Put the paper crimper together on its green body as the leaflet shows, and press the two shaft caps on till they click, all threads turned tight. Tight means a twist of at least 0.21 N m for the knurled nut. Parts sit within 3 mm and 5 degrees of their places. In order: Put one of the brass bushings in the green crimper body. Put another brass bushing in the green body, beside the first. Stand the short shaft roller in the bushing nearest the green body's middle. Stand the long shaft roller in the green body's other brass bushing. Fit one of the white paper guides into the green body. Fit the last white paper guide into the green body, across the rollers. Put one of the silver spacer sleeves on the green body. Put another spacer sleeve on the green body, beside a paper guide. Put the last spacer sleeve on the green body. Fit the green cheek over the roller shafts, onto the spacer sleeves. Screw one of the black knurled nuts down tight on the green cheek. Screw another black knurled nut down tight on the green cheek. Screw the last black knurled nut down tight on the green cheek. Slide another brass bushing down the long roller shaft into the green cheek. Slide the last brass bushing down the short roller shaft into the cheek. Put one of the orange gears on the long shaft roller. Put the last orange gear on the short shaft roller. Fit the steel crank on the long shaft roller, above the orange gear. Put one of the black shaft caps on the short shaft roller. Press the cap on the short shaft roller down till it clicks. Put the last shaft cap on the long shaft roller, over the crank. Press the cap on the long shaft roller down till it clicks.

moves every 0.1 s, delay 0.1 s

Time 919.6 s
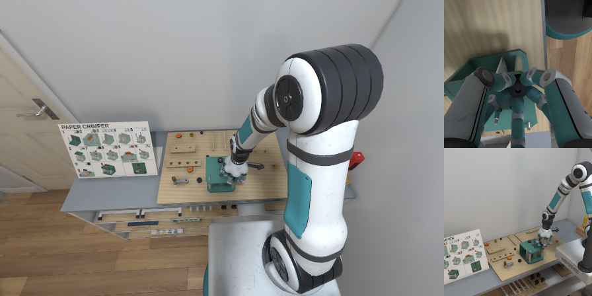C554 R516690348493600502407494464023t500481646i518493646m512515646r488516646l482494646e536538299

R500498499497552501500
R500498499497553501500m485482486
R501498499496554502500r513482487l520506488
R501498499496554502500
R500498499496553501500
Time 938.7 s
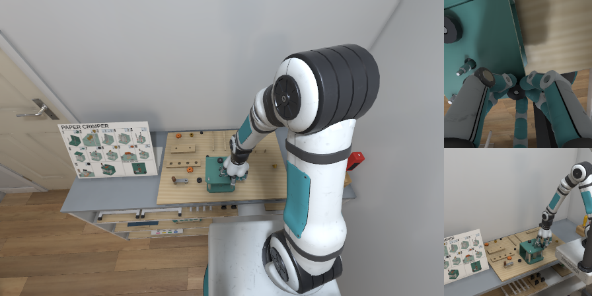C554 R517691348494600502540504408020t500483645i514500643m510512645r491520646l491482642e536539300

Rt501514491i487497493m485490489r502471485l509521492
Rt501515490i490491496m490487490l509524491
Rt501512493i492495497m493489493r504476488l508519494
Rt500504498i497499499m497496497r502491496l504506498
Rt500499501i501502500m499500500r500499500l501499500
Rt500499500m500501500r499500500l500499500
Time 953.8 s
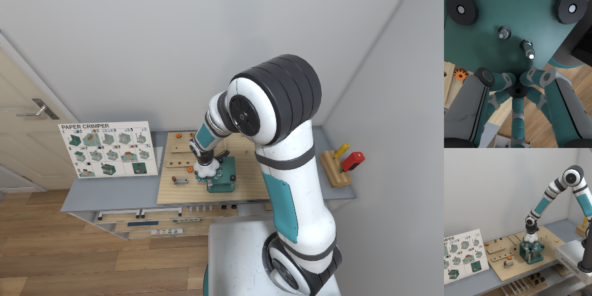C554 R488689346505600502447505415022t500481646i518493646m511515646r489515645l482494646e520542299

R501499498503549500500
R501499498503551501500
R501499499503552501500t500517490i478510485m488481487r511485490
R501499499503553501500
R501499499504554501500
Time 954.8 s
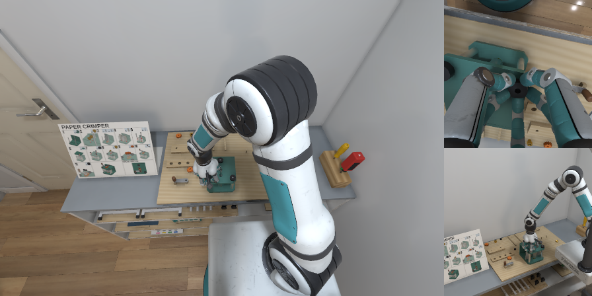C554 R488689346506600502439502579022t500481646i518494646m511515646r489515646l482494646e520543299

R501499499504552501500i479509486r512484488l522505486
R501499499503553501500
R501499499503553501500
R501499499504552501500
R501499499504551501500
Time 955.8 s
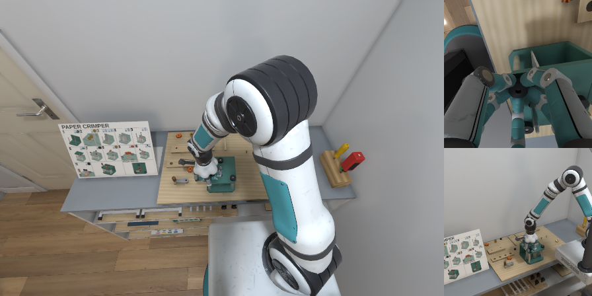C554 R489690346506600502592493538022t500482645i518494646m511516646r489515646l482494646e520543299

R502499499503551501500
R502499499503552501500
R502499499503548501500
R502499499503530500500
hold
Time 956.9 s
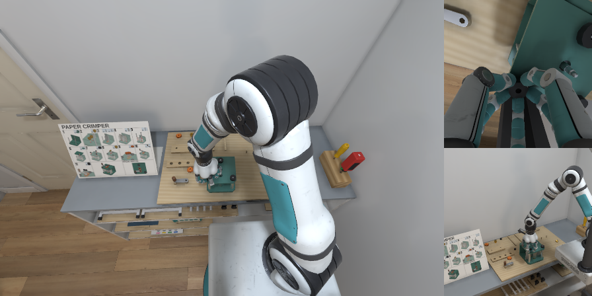C554 R488690346506600502585496447022t500482645i518494646m511516646r489515646l483495646e520543299

R502494499500493499500t500499500i501500500m501500500r500501500l499500500
R501492499499487500500r500501500
R501489499498471499500t500500499m501500499
R501490500498455499500t500500499i500500499m500501499r500501499l500500499
R501494500497448499500t500497500i503499500m502504500r498503500l497499500
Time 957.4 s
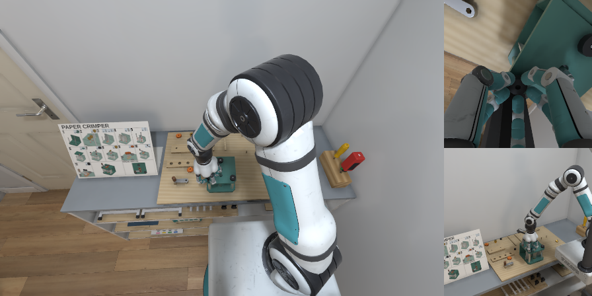C554 R489687346506600502595495468025t500480646i520494646m512516646r488517646l481494646e521541298

R501497499496447499500t500495501i505498501m503505501r497504501l494498501
R501498499497447499500t500495501i505498501r497504501
R501499499497447499500i503499500
R501499499497447499500m501501500
R501499499497447499500r499501500
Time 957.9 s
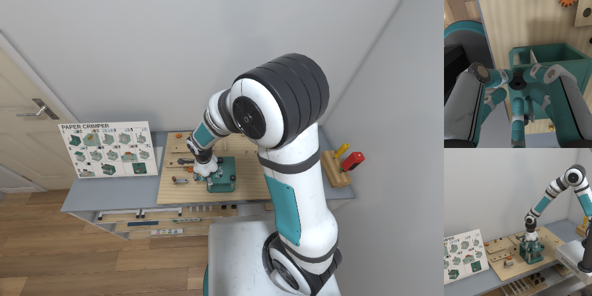C554 R488686346506600502579494561035t500474646i524492647m515521647r485521646l476492647e522541297

R501499499497447499500
R501499499496447498500
R501499500496447498500
R501499500497446499500
R501499499497447499500
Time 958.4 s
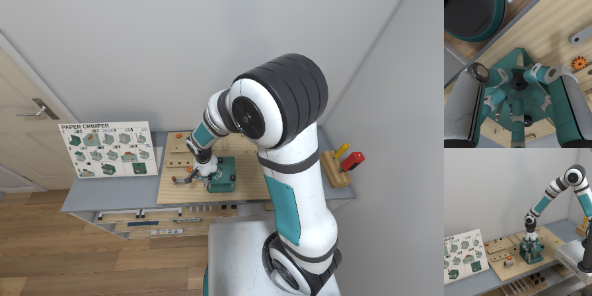C554 R488685347507600502482499598037t500474646i525492646m516521647r485522646l475492647e522541297

R501499499497447499500
R501499499497447499500
R501499499497447499500
R501499499496447499500
R501499499496447498500
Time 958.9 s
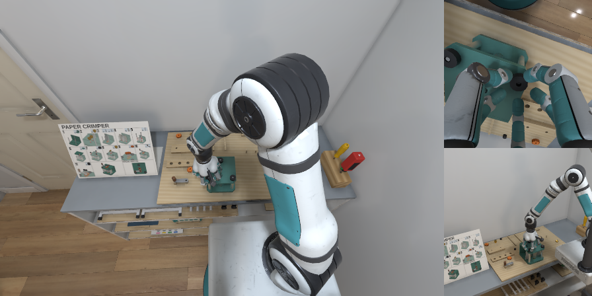C554 R488685346506600502408505538037t500474646i525492646m516521647r485522646l475492647e522541297

R501499499497447498500
R501499499497447499500
R501499499497447499500
R501499499497447499500
R501500499497447499500
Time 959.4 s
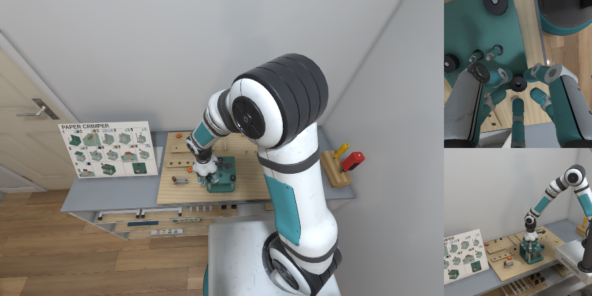C554 R488685346507600502413507452037t500474646i525492646m516521647r485522646l475492647e521541297

R501500499497447499500
R501502499497447499500
R501505499496447499500
R501506499496447499500
R501506499497447499500
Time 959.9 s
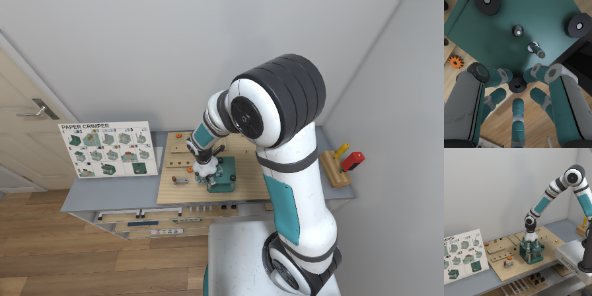C554 R488687346506600502503501400037t500474646i525492646m516521647r485522646l475492647e520542298

R501505499498457499500
R502502499499477500500
hold
R501499499
hold
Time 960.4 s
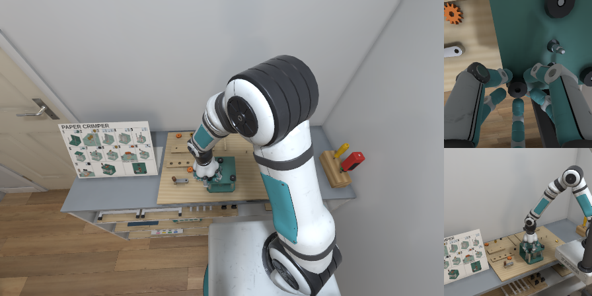C554 R489689346506600502551499414037t500474646i525492646m516521647r485522646l475492647e520542299

R501499499500502500500t500503500i497501500m498497500r501498500l503501500
R501499499500505500500t500505500i496501500m497496500r502496500l505501500
R501499499501508500500i496501500m497496500r503496500
R501499499501511500500t500505500i495501500m497496500r503496500l505502500
R501499499501520500500t500505500i496502500m497496500r503496500l505502500
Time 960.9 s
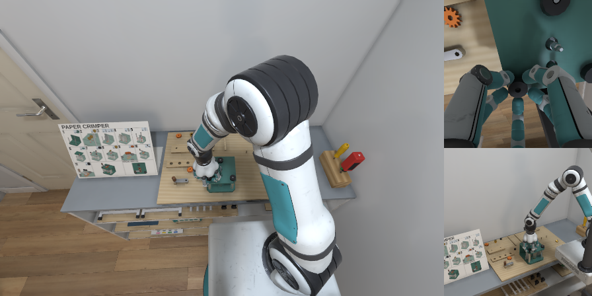C554 R488689346506600502545499410029t500478646i522493646m513518647r486519647l479493647e520543299

R501500499502536501500t500499500i495502500r503496500l502501500
R502500499503548501500t500505497i493503496m494493495r505493496l509502495
R502500499504552501500t500512493i484506490m488486489r509487490l517504489
R501500499504553501500t500518490i478508485m485481484r513481485l525506484
R501499499504553501500t500516491i480508486m486482486r513482486l524506485
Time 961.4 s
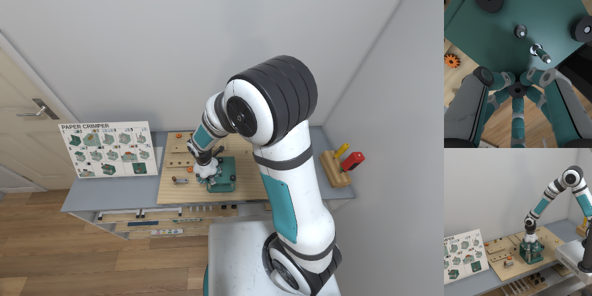C554 R489689346507600502478504402023t500480646i518493646m512515646r489516646l481494647e520543299

R501498500504553502500
R501498500504552502500m486483487
R501498500503552501500i481507487
R501498500503553501500
R501498499504553501500
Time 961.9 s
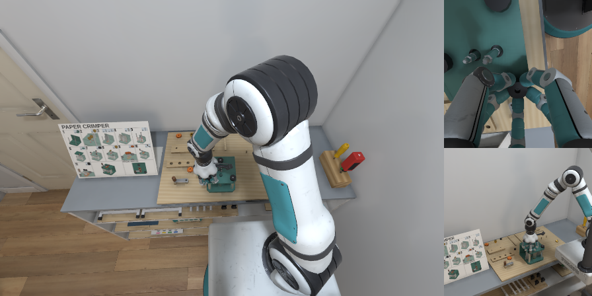C554 R488690346506600502407507464022t500481646i517494645m511514646r489515646l481494646e520543299

R501498499504553501500
R502498499504553501500
R502498500504553501500
R502498499504552501500
R502498499504552501500i482507489r512482487
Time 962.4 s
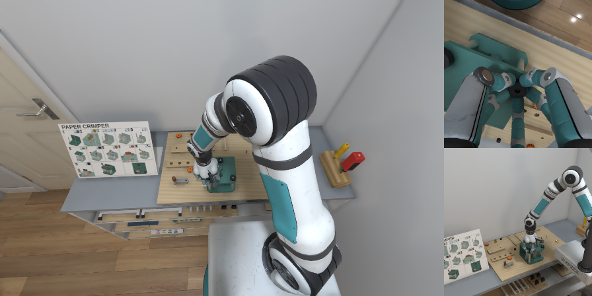C554 R489690346507600502425504566022t500481646i517494645m511514646r489516646l481494646e520543299

R502498499504553501500
R502498499504553501500
R502498499504553501500
R502498499504552501500
R502498499503552501500m486483487r512481486l524506484
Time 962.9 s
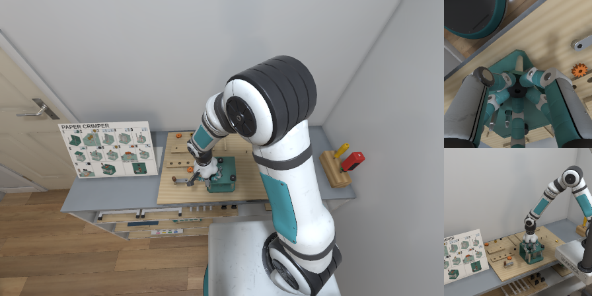C554 R488690346506600502514497599022t500481646i517494645m511515646r488516646l481494646e520543299

R502498499503553501500
R502498499504553501500
R502498499504553501500
R502498499504553501500
R501498499504552500500
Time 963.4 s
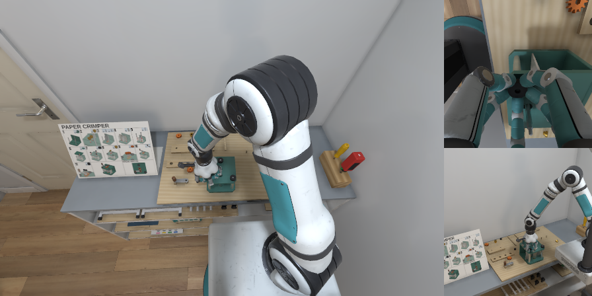C554 R488690346506600502585494552022t500481645i517494645m511515646r488515646l482494646e520543299

R501498499503552500500
R501498499503553501500
R501498499504551501500
R501498499503535500500
R501498499501514500500
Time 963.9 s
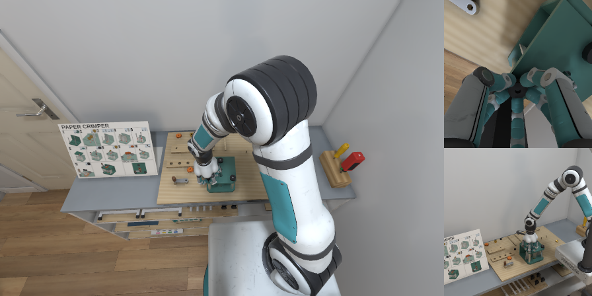C554 R488690346506600502591495458022t500481645i518494645m511515646r488515646l482494646e520543299

R501498499500503500500
hold
Rt500512493i484505491m487485488r512484488l520505487
R501498499500499500500t500505498i493502497m494493496r505493496l509502496
R501498499500498500500t500499500i500500499m500500501r499500500l500500501
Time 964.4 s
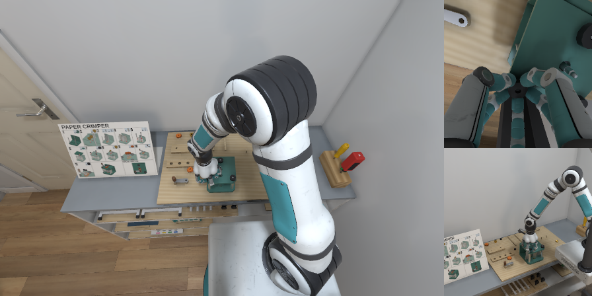C554 R488690346506600502585496447022t500481645i518494645m511515646r488516646l482494646e520543299

R501495499500495499500i501500500m500501500r499500500l499500500
R501493499500489499500m500500499r500500499
R501491499499475499500t500500499m500500499r500500499l500500499
R501491499497458499500t500498499i502499499m501501499r499502499l499500499
R501493499496449499500t500496500i504499500m503504500r497504500l496499500
